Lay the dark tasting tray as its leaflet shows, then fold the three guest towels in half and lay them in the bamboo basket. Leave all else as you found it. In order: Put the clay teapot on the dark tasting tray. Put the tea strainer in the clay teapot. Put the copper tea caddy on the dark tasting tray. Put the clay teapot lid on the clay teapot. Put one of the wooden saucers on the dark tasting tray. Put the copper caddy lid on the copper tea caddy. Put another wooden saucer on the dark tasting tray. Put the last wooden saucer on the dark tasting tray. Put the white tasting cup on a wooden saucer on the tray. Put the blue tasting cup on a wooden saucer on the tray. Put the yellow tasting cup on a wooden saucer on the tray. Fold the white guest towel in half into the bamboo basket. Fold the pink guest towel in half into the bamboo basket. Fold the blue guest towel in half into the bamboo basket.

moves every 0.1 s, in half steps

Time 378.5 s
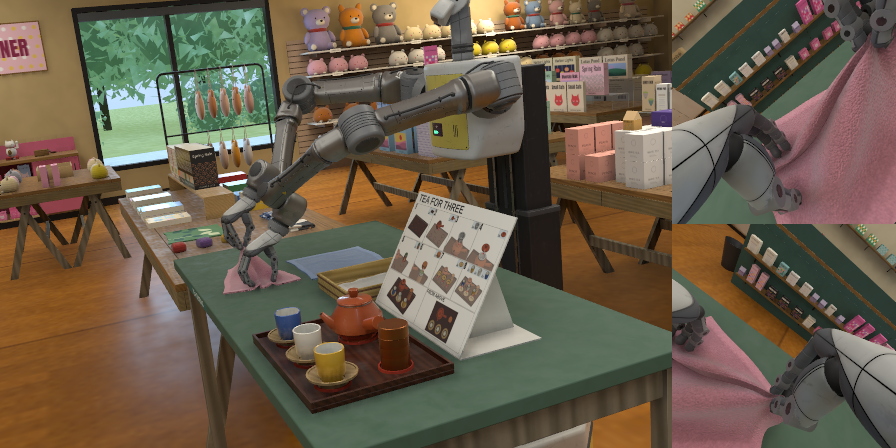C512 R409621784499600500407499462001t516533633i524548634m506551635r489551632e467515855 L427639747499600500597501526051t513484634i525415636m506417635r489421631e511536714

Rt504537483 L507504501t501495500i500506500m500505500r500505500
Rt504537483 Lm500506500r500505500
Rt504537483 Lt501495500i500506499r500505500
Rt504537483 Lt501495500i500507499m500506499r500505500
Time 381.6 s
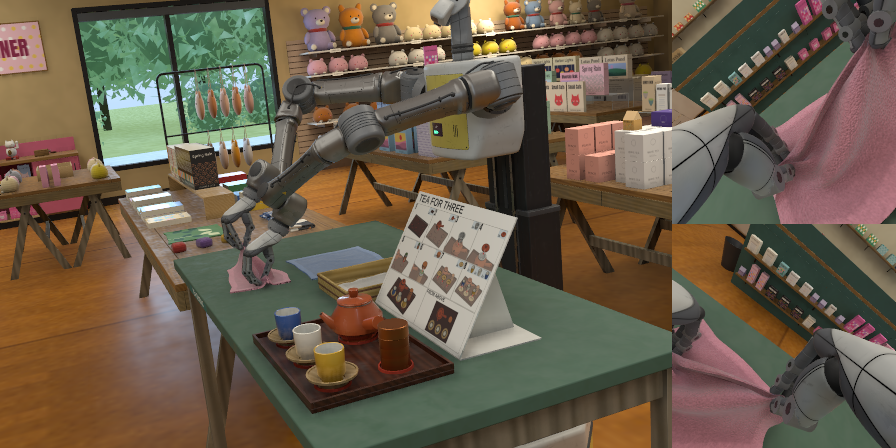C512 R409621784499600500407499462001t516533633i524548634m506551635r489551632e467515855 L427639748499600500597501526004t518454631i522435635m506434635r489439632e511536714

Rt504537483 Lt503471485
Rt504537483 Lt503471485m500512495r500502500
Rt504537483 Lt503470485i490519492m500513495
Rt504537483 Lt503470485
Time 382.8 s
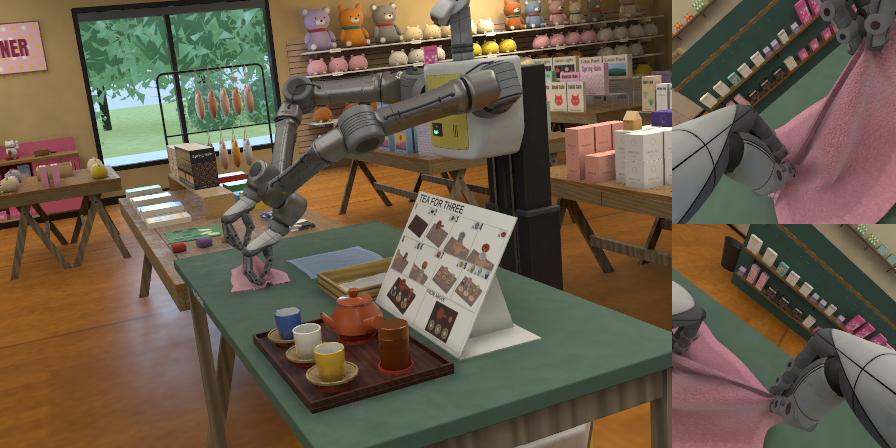C512 R409621784499600500407499462001t516533633i524548634m506551635r489551632e467515855 L427639749499600500597501525001t518454632i519436636m505438635r489443631e511536714

Rt504537483 L506502493t504469483
Rt504537483 L506496493t504469483
Rt504537483 L506486493t504469483
Rt504537483 L505476491500500500500t504469483
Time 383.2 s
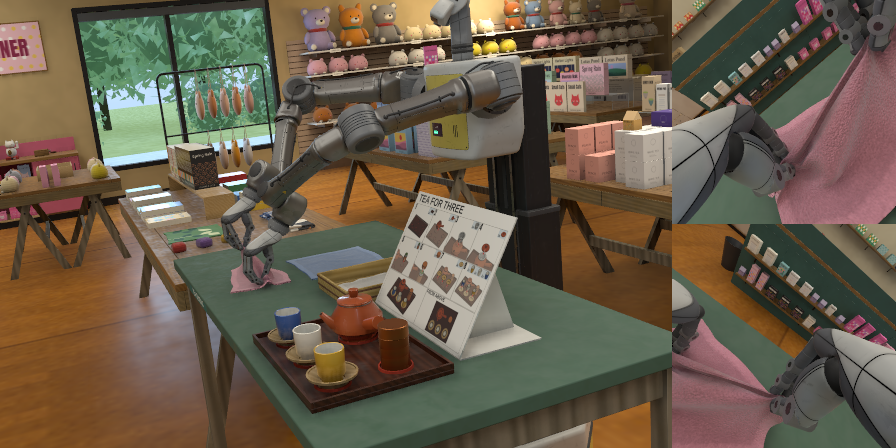C512 R409621784499600500407499462001t516533633i524548634m506551635r489551632e467515855 L428638748499600500597501526001t518454632i521436636m505438635r489443631e511535714

Rt504537483 L503468492t504468483
Rt504537483 L502464490500502500500t504468483
Rt504537483 L501466491t504468483m501511495
Rt504537483 L500466489499504498500t504468482r500501500
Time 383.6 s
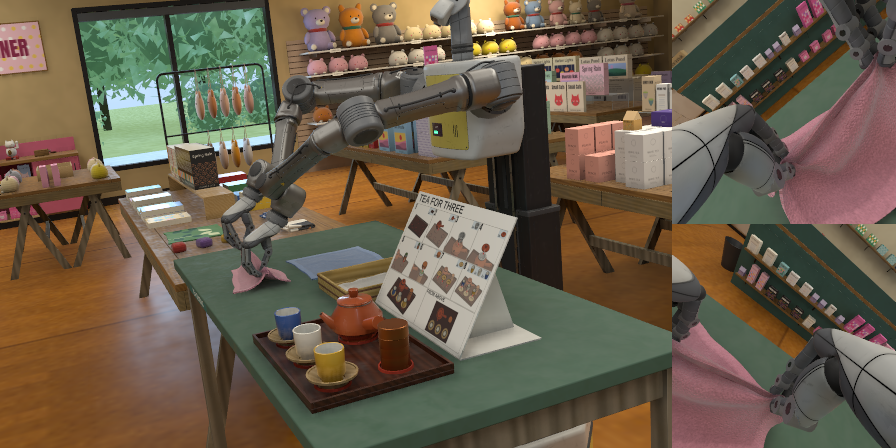C512 R409621784499600500407499462001t516533633i524548634m506551635r489551632e467514855 L427631746499600500597501525001t518454632i521436636m506437635r489443631e511530710

Rt504537483 L499468487t504468482m500512495
Rt504537483 L500468489502504499500t504468482
Rt504537483 L500468489502504499500t504468482i500527488
R504492500t504537483 L500466489t504468482
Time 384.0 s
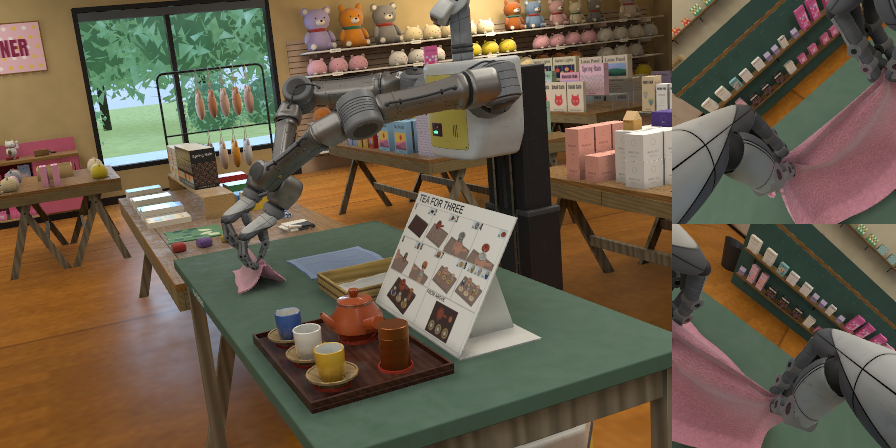C512 R409621784499600500407499462001t516533633i524548634m506551635r489551632e467514855 L426625744500600500598500522001t518454632i521436636m506438635r489444631e511525707

R504486500t504537483 L501466493500502500500t504468482
R507476501500498500500t504537483 L502464495t504468482
R507470501t504537483 L505466496t504468482
R508466503500498500500t504537483 L506466498t504468482
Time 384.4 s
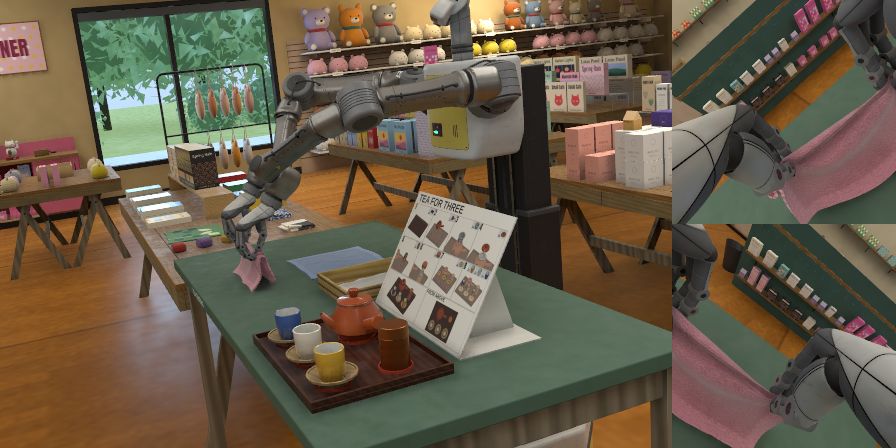C512 R410617784499600500408499461001t516533633i524548634m506551635r489551632e467511856 L426617743500600500598500521001t518454632i524437636m506437635r489444631e511520705

R508464503500498500500t504537483 L507466497t504468482
R507466501t504537483 L507466497t504468482
R507466501502498499500t504537483e503486507 L506466499t504468482m500513494
R508466503502496499500t504537483 L506466498500498500500t504468482
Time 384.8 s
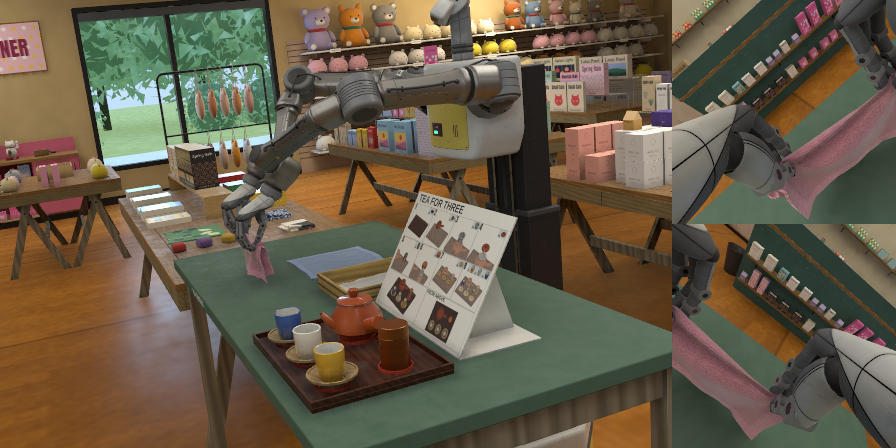C512 R411610784499600500408499460001t516533633i524548634m506551635r489551632e468506859 L426611743500600500598500521001t518454632i524437636m506437635r489444631e512515703

R508466503t504537483 L506464498t504468482
R508466503500498500500t504537483 L506464499t504468482
R507466501500498500500t504537483 L507468497t504468482
R507476501t504537483 L507476497t504468482
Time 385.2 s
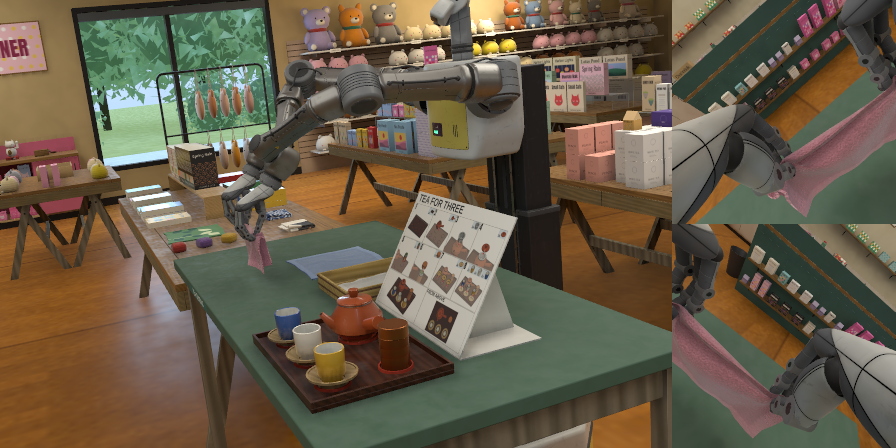C512 R412603785499600500409499458001t516533633i524549634m506551635r489551632e469502861 L427604743500600500598500522001t518454632i525437636m506437635r489444631e513510701

R505484502502498499500t504537483 L505482496t504468482
R503492501t504537483 Lt504468482
R503496501t504537483 Lt504468482
R503498501500500500500t504537483 Lt504468482
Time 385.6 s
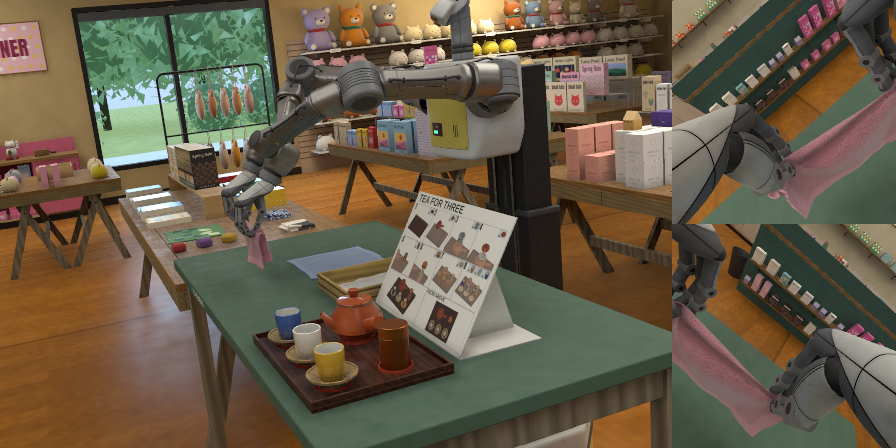C512 R413601785500600500409500458001t516533633i524549634m506551635r489551632e470500861 L427602743500600500598500522001t518454632i525437636m506437635r489444631e513509701

Rt504537483 Lt504468482
Rt504537483 Lt504468482
Rt504537483 Lt504468482
Rt504537483 Lt504468482
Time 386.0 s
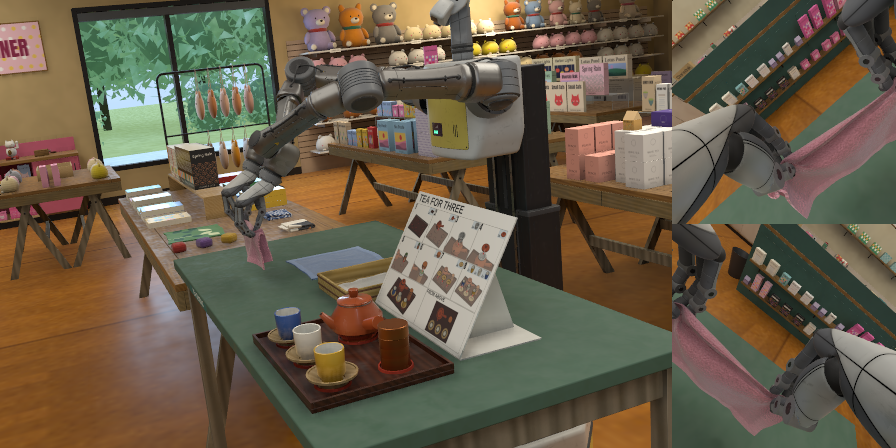C512 R413601785500600500409500458001t516533633i524549634m506551635r489551632e470500862 L427602743500600500598500522001t518454632i525437636m506437635r489444631e513509701

Rt504537483 Lt504468482
Rt504537483 Lt504468482
Rt504537483 Lt504468482
Rt504537483 Lt504468482
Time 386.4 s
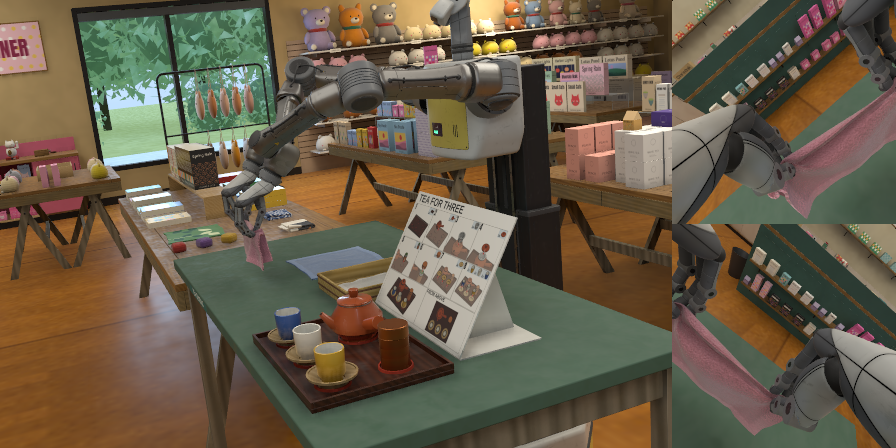C512 R413601785500600500409500458001t516533633i524549634m506551635r489551632e470500862 L427602743500600500598500522001t518454632i525437636m506437635r489444631e513509701

Rt504537483 Lt504468482
Rt504537483 Lt504468482
Rt504537483 Lt504468482
Rt504537483 Lt504468482
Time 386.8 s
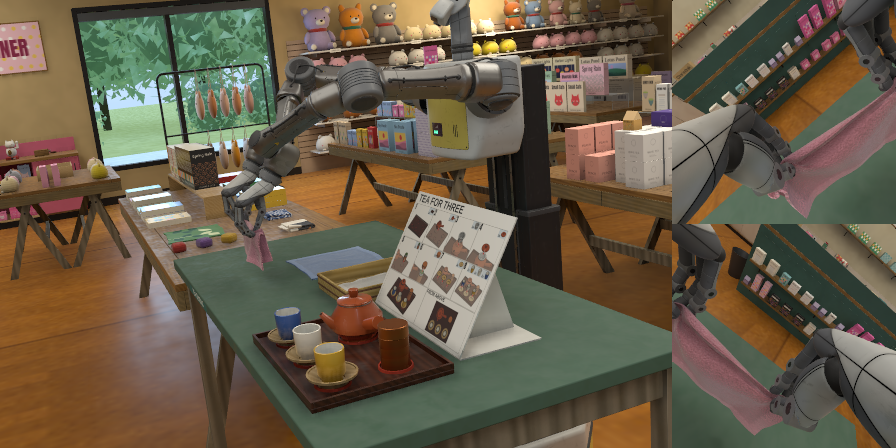C512 R413601785500600500409500458001t516533633i524549634m506551635r489551632e470500862 L427602743500600500598500522001t518454632i525437636m506437635r489444631e513509701

Rt504537483 Lt504468482
Rt504537483 Lt504468482
Rt504537483 Lt504468482
Rt504537483 Lt504468482
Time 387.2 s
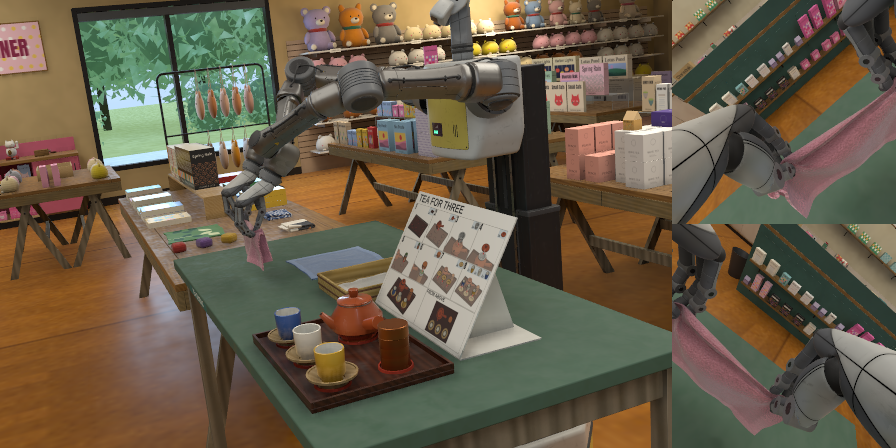C512 R413601785500600500409500458001t516533633i524549634m506551635r489551632e470500862 L427602743500600500598500522001t518454632i525437636m506437635r489444631e513509701

Rt504537483 Lt504468482
Rt504537483 Lt504468482
Rt504537483 Lt504468482
Rt504537483 Lt504468482
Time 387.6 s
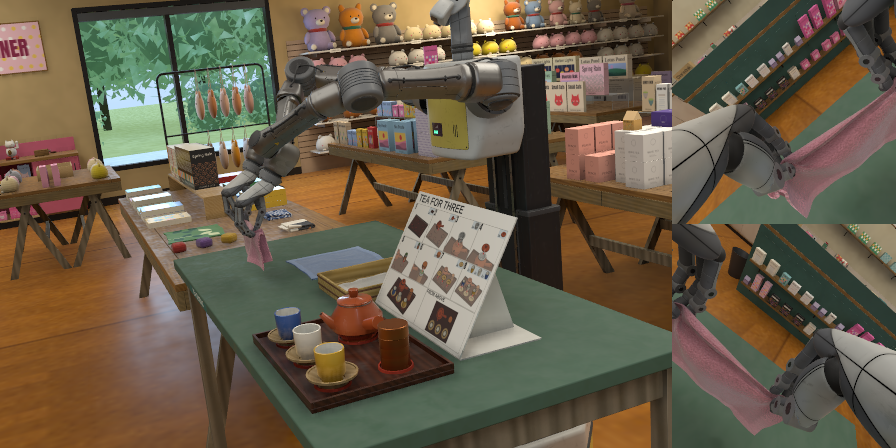C512 R413601785500600500409500458001t516533633i524549634m506551635r489551632e470500862 L427602743500600500598500522001t518454632i525437636m506437635r489444631e513509701

Rt504537483 Lt504468482
Rt504537483 Lt504468482
Rt504537483 L506498498500498500500t504468482
R508500499500494500500t504537483 L519498498500492500500t504468482
R517498493500486500500t504537483 L537500499500488500500t504468482
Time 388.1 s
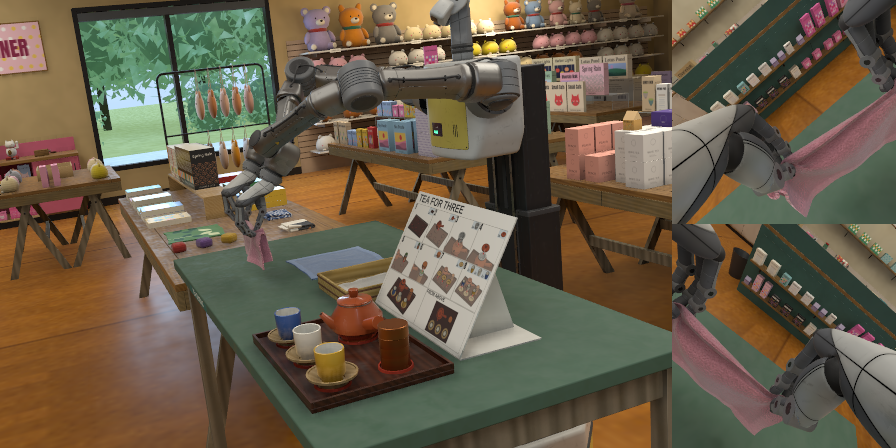C512 R413601784500600500410500456001t516533633i524548634m506551635r489551632e470500862 L428602743500600500597500525001t518454632i525437636m506437635r489444631e513508701

R526498489500480500500t504537483 L555498502500482500500t504468482
R530498485500476500500t504537483 L567496504500476500500t504468482
R532498482500472500500t504537483 L571498504500472500500t504468482
R530498478500472500500t504537484 L569498503499472498500t504467482
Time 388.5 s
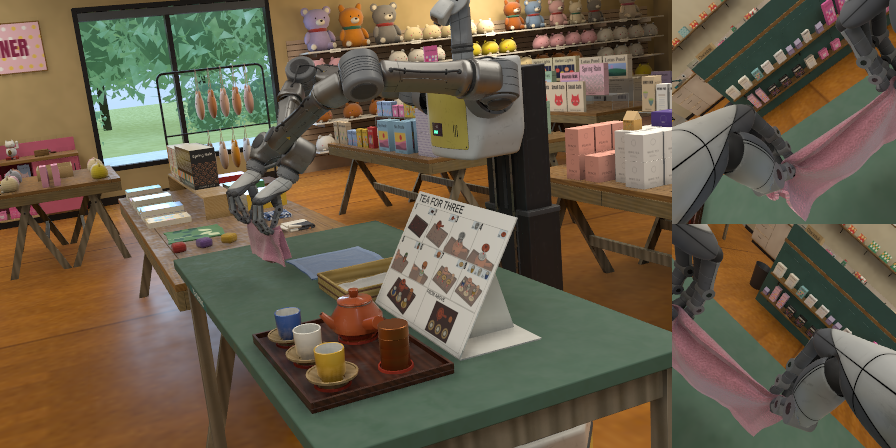C512 R418601781500600500419500442000t516533633i524548634m506550635r489551632e470500863 L441602744499600501591501540001t518454632i525437636m506437635r489444631e514501701

R530500478502472499500t504537484e497492484 L568498506499474498500t504467482
R530500478502472499500t504537483e497494484 L566498507499474498500t504467482
R531496476500472500500t504537483e497494484 L564498507499472498500t504467482r500501500
R534496477500472500500t504536483e497494484 L563498510499472498500t504467482
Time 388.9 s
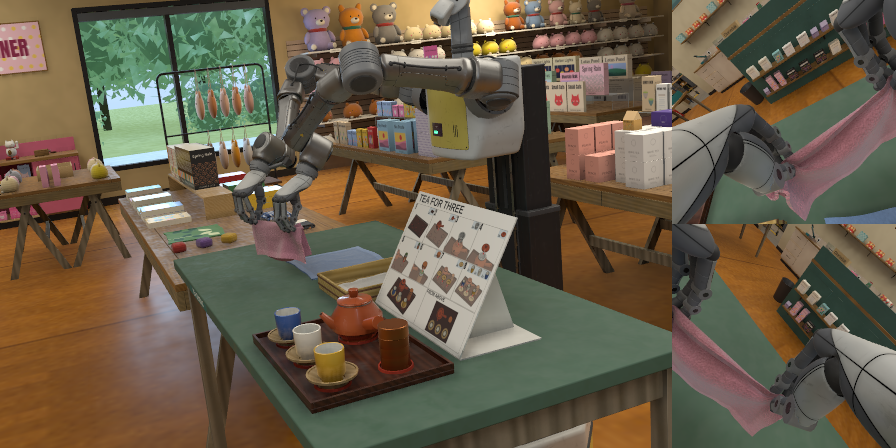C512 R423601777500600500430500429000t516533633i524549634m506551635r489551632e470498861 L453602745499600501583500556001t518454632i525437636m506437635r489444631e514497703

R534498477500472500500t504536483e497496482 L563498510499474498500t504467482
R533498475500472500500t504536484e497494477 L563498510499474498500t504467482
R534496472500472500500t504536484e497492477 L561498511499472498500t504467482
R536496472500472500500t504536484e496494476 L559498512499472498500t504467482
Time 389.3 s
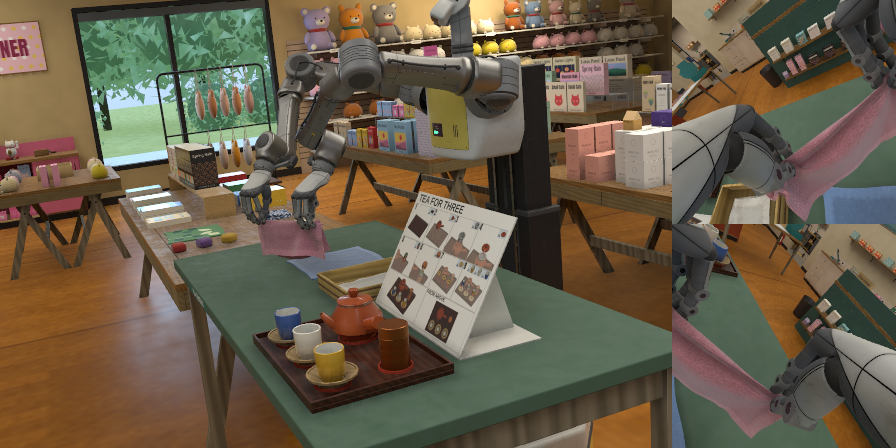C512 R431600771500600500448500415000t516533633i524549634m506551635r489551632e470496859 L468601748499600500568500573001t518454632i525437636m506437635r489445631e514496706

R537498473500472500500t504536484e496492471 L558496514499472498500t504467482
R537500473500472500500t504536484 L558498514499474498500t504467482
R540498472499472498500t504536484 L558498514499474498500t504467482
R540498472499472498500t504536484 L556500513500472500500t504467482
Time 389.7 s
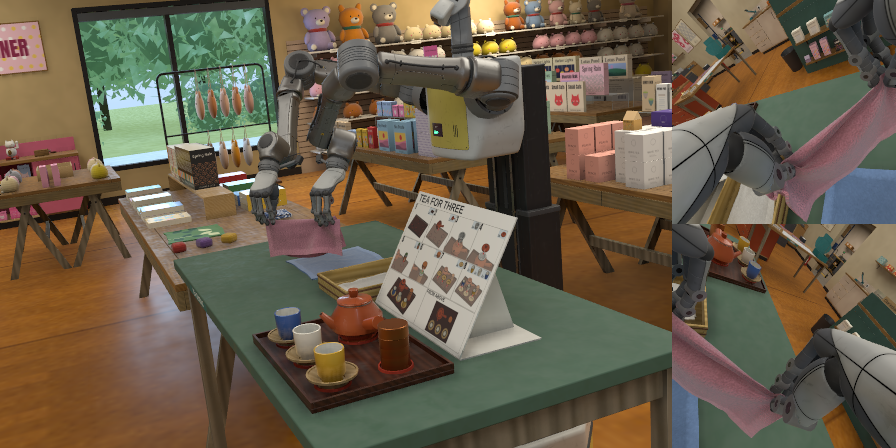C512 R438600765500600500466500406000t516534633i524549634m506551635r489551632e469495854 L480601751500600500552500585001t518454632i526437636m506437635r489445631e513496710

R542500471500472500500t504536484 L554502514500472500500t504467482e493508520
R545504472500472500500t504536484 L553504517499474498500t504467482
R547504473500472500500t504536484 L554504518499474498500t504467482
R547504473500472500500t504536484 L554504518501472497500t504467482
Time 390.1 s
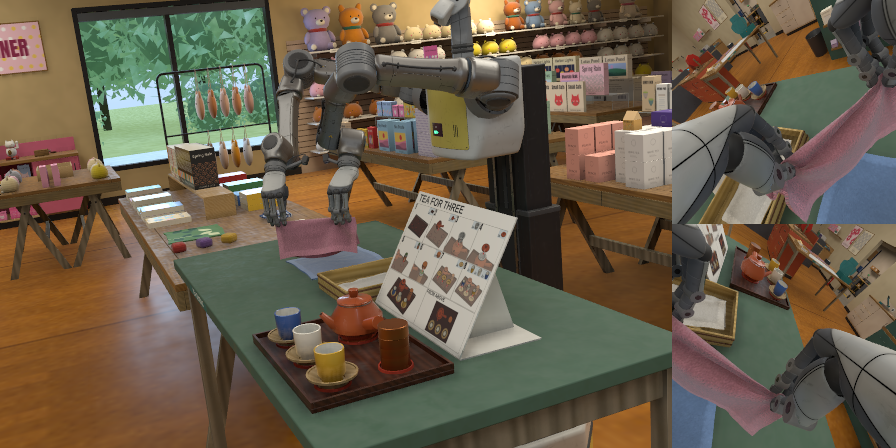C512 R447601760500600500486500401000t516534633i524549634m506551635r489551632e469494849 L491602754499600500534500594001t518454632i526438636m506437636r489445631e511498714

R548504471500472500500t504536484 L551504517501472497500t504467482
R550504470500472500500t504536484 L548504516499472498500t504467482
R551504472502472499500t504536484 L548504516500472500500t504467482
R552504473500470500500t504536484 L546504517500474500500t504467482
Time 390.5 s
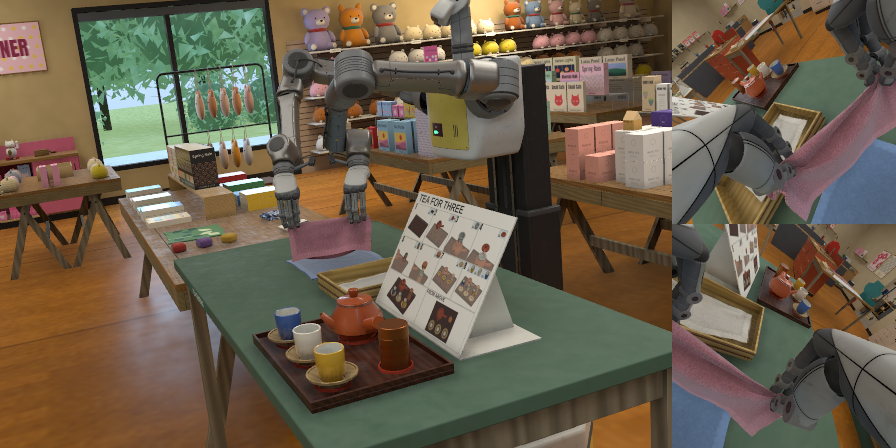C512 R457602754500600500506500400000t516534633i524549634m506551636r489551632e468493842 L501603758500600500514500599001t518454632i526438636m506437636r489445631e510502718

R555504472500470500500t504536484 L546504517499474498500t504467482
R555504472500472500500t504536484 L545506518500472500500t504467482
R555504472500472500500t504536484 L544504516500472500500t504467482
R557504471500472500500t504536484 L543504514502474499500t504467482
